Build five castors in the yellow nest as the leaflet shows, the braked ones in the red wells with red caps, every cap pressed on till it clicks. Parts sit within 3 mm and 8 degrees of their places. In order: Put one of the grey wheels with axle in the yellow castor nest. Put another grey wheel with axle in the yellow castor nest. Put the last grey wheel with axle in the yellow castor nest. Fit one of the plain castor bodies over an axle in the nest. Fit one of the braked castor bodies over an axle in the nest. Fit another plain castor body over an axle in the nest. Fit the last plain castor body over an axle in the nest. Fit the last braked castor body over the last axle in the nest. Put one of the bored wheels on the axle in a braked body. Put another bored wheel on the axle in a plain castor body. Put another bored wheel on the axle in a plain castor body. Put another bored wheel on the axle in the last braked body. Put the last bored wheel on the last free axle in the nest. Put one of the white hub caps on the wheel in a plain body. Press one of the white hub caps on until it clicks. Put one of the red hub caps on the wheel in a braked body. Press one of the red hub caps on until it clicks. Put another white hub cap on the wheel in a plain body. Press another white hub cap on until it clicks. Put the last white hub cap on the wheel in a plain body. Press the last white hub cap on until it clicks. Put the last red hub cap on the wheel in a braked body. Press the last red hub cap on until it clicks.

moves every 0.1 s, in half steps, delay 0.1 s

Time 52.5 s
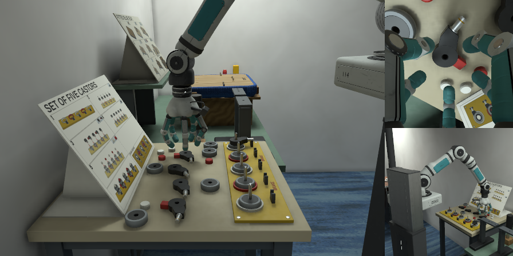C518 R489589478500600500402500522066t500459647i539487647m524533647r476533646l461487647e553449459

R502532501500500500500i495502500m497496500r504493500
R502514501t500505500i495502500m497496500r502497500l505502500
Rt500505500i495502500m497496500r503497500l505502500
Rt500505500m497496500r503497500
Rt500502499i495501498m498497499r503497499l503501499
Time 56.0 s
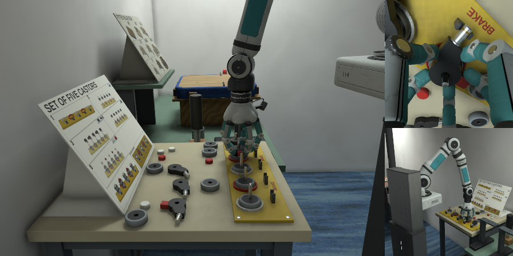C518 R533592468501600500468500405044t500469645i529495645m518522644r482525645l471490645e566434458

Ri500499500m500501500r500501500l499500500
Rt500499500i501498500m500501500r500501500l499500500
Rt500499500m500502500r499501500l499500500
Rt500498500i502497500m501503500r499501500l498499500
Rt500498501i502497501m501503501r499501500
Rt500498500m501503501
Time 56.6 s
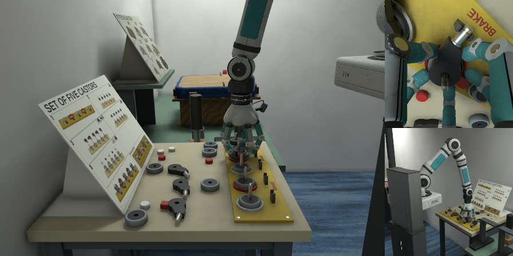C518 R533592468500600500468500405049t500466646i532493645m520523645r481527645l468488646e566434458

Rt500499500m500501500
Rt500501500i500500499
Rt500501500i500501500
hold
R502496501
R500482500
R498468499500504500500t500499500i500499500r499501500
R493458497500518500500t500495500i505496500m504507501r496504500l495499500
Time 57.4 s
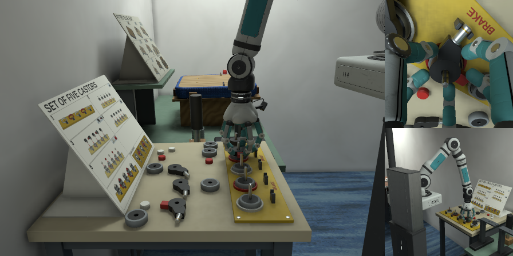C518 R533590469500600500467500406050t500466646i533493646m520524645r481528645l467488646e567433457

R482456492500534500500t500494501i506495501r496505501
R460460487500548500500m503507501l495499501
R438466483500556500500l497500501
R427476478500560500500t500499500i501499500r499501500
R423486476500562500500i501499500r499501500
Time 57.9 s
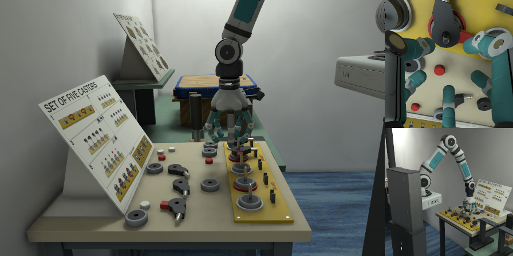C518 R522580465500600500433500426064t500460647i538488647m524532646r477532646l462487647e571428453

R423494476499562502500
R423498476499562502500
R423504476500562500500
R423506476500562500500
R424508479499562502500
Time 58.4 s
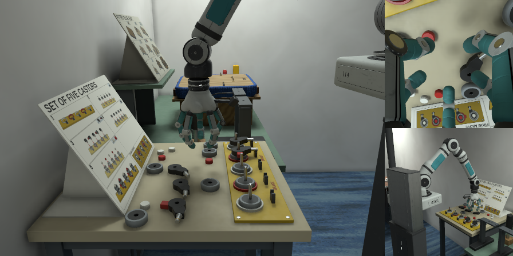C518 R500579458501600501403501476065t500459647i539488647m524532646r476533646l461487647e562435448

R429510479499558502500
R444510483499546502500
R462506488499532502500
R481502494499518502500
hold
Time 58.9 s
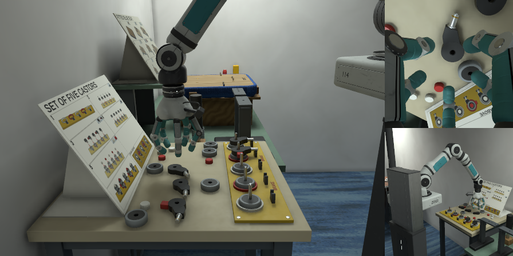C518 R484582453500600500402500519065t500459647i539488647m524532646r476533646l461487647e554445446

hold
hold
R502516501
R502536501
R504556502
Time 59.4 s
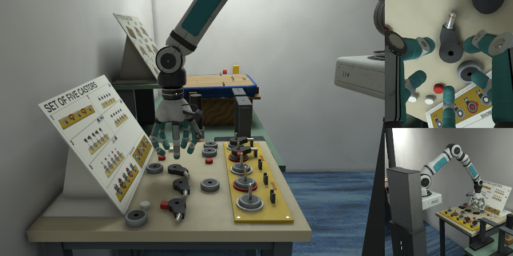C518 R484586453500600500402500520065t500459647i539488647m524532646r476533646l461487647e552448446

R504562502t500502500i498500500r501499500l502501500
R502552501t500505500i495501500m498497500r503496500l505502500
R500532500m496494500r505494500
R502514501t500505500i495502500m498497500r503496500l505501500
Rt500505500i495502500m498497500r503496500l505501500
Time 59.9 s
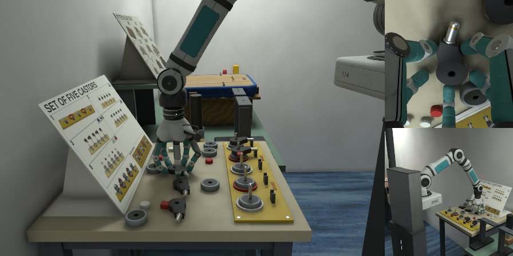C518 R484598453500600500402500520056t500464646i535488647m521529646r479529646l466489647e547455447

R502498501t500504500i495502500m498497500r502497500l504501500
hold
Rt500502499i496501498m498498499r502497498l503501498
Rt500506498i492502497m496495498r505493497l507503497
R504496502500498500500t500509496i488503495m494492496r508490495l511504495
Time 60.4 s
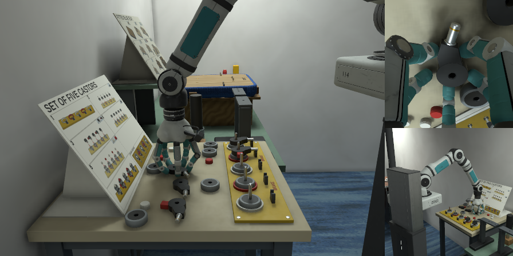C518 R484598453500600500402500520050t500467647i531490646m519527646r480526646l471490646e547455447

R511480500500490500500i489503496l508503497
R522460499500478500500i490502496
R548446494500462500500l502501499
R573442492500448500500i490501496r508492496
R591446490500442500500
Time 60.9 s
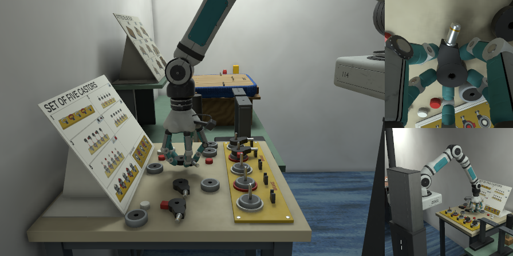C518 R491589453500600500400500498047t500468646i530492646m518525645r480525646l477493643e552447446

R597454491500440500500
R602462491500438500500i491500497
R604468490501438498500
R602480491501442498500
R595490490501446498500
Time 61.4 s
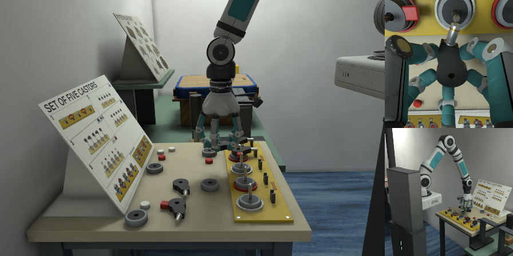C518 R521578450499600500421499439047t500468646i530491646m519525645r481525646l477493643e571427444

R570504493501458498500
R541514496501472498500i490499497m495494497r509493496
R517512501498486499500
R506504502
hold
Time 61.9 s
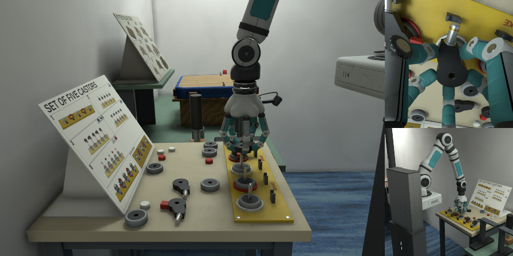C518 R532580448499600500437499422047t500468646i530491646m519525645r481526646l477493643e574425444

hold
R503502499501502498500
R502506496
R501514498
R502520501
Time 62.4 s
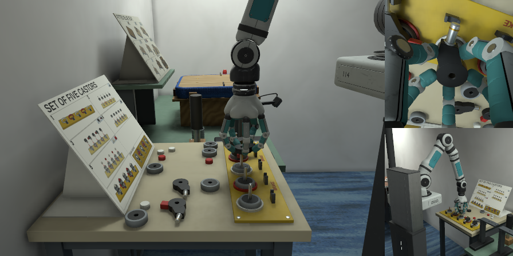C518 R532582448500600500436500423047t500468646i530491646m519525645r481526646l477493643e573426444

R501528503
R502536501
R502536501
R504532502t500506498i492499497m496496498r507494497l502500499
R504518502t500502499i497500499m499499499r502498499l501500500
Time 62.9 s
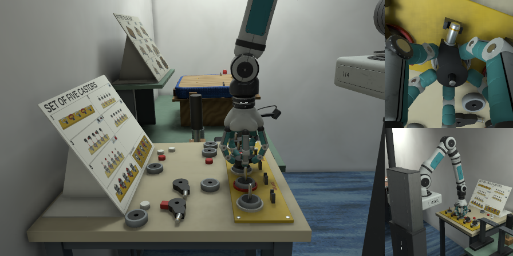C518 R532592448501600500436500423048t500468646i530491646m519525645r481526646l477493643e564433445

Rt500499500i501500500m500501500r500501500l499500500
R502500501
Rt500499500m500501500r500501500l499500500
Rt500499500i501499500r499501500l498500500
Rt500498500i502498500m501502500r498503500l497499500
Rt500498500
Ri501499500m501501500r499501500
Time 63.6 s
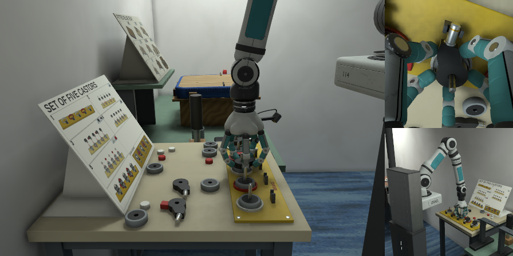C518 R532592448500600500436500423055t500464646i533489646m521528646r479529646l474492643e564433445

Ri502499500l495498502
Rm501501500r500501500l493498502
Rm501501501r500501501l493498502
Rt500499500m501501501l495498502
hold
Rm500501500
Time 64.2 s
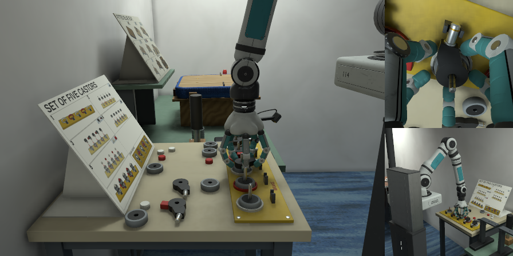C518 R532592448500600500436500423057t500463646i535489646m522529646r478530647l466489646e564433445

R502496501
R502482501500502500500
R500466500500506500500t500498500i502499500m501502500r499502500l497499500
R493458497500522500500t500496500i504499500m502503500r497504500l495499500
R482456492500538500500m502503500l496499500
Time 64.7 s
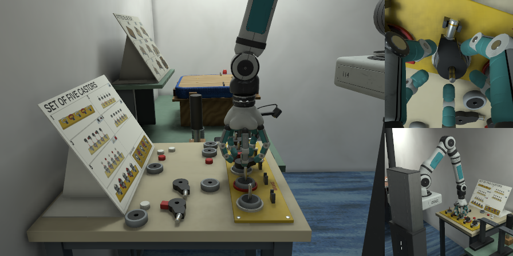C518 R531586448500600500430500428062t500461646i536488646m523531646r477531647l463488647e568429444

R463460484500552500500
R447466476500562500500
R436476471500566500500
R434488470500566500500
R434496472500566500500
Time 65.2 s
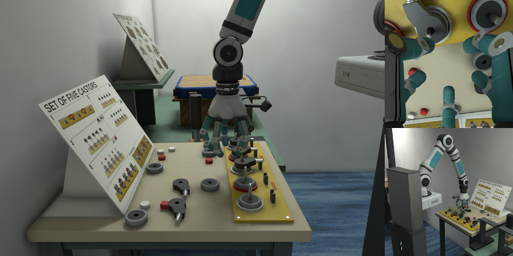C518 R518579442500600501404501471066t500459646i539488646m524533646r476534647l461487647e570428440

R432500471499566502500
R432502471499566502500
R434506470499566502500
R434510470499564502500
R437510474500562500500
